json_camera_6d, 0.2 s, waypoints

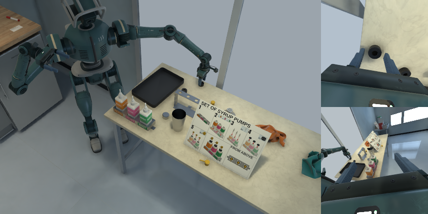R -537 -238 1530, 93 37 -2, -30 72 -62, 110. L 301 -186 2051, -2 67 74, -57 61 -56, 56. Base. Camera 1420, 1 -67 -74
{"right": {"position": [-0.537, -0.238, 1.530], "rotation": [0.219, -0.583, -0.783, -0.304, 0.721, -0.622], "gripper": 0.110}, "left": {"position": [0.301, -0.186, 2.051], "rotation": [0.822, 0.431, -0.371, -0.569, 0.605, -0.557], "gripper": 0.056}, "base": [0.000, 0.000, 0.000]}

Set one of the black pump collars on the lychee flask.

{"right": {"position": [-0.537, -0.238, 1.530], "rotation": [0.219, -0.583, -0.783, -0.304, 0.721, -0.622], "gripper": 0.110}, "left": {"position": [0.301, -0.171, 2.067], "rotation": [0.823, 0.430, -0.372, -0.569, 0.605, -0.557], "gripper": 0.056}, "base": [0.000, 0.000, 0.000]}
